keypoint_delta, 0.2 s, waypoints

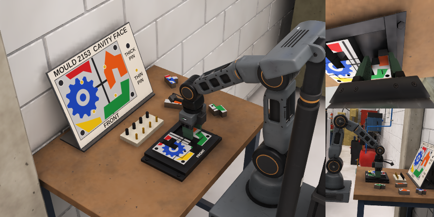R 82 1122 1305, 0 100 0, 59 0 81, 43. Base. Camera 1165, -1 62 79, 100 2 0

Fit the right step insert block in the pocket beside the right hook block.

R501502501507500508493500490 B500500500
